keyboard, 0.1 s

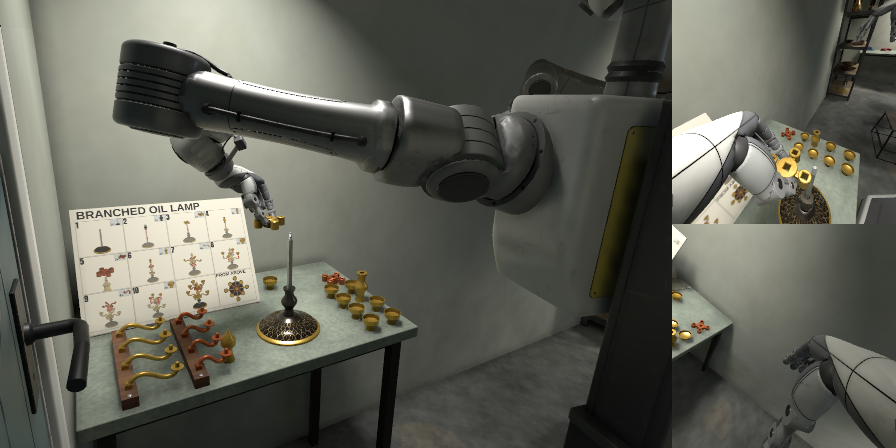R 441 142 1169, 6 100 2, -55 2 83, 104, tips 9 -10 133, 25 112 135, 7 113 135, -11 113 131. L -143 265 923, 50 85 -15, -20 -5 -98, 15, tips 15 -28 134, 16 -70 135, 7 -48 68, -11 -47 60. Base. Camera 543, 1 28 96, 100 -5 0

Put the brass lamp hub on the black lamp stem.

L> d11 s3 x15
